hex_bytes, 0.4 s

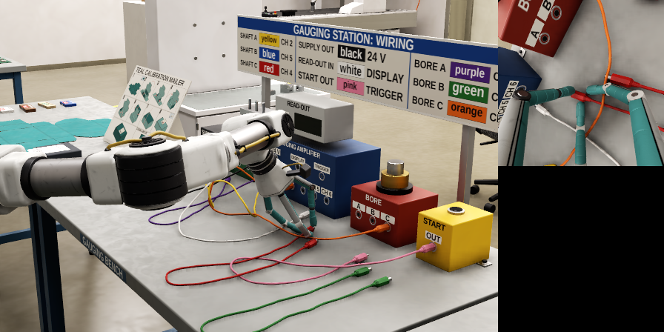R 125 582 1478, 47 82 33, -67 57 -47, 23, tips 0 -18 199, 16 8 199, -15 8 199. Base. Camera 1447, 0 28 96, 100 1 0

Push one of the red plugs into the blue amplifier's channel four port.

7EF81E8357E279E753E228008367FF7BC7E07FE8337E180A800800800
